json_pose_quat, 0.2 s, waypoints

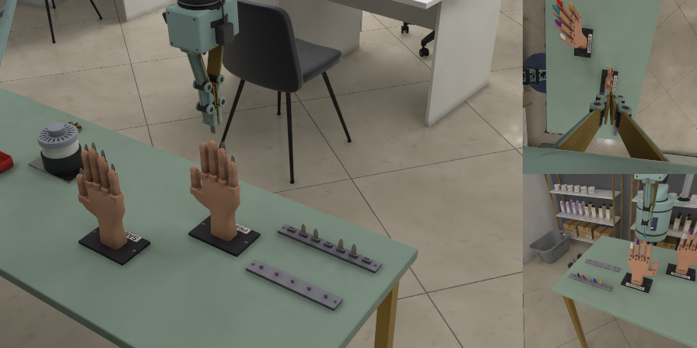R 805 111 1151, 0 -1 -100, 100 0 0, 1. Camera -165 -738 1869, 66 50 -56, 58 -81 -3
{"arm": {"position": [0.805, 0.111, 1.151], "rotation": [0.004, 0.708, 0.706, -0.002], "gripper": 0.001}}

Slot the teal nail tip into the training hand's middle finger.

{"arm": {"position": [0.805, 0.111, 1.139], "rotation": [-0.002, 0.709, 0.705, 0.002], "gripper": 0.000}}
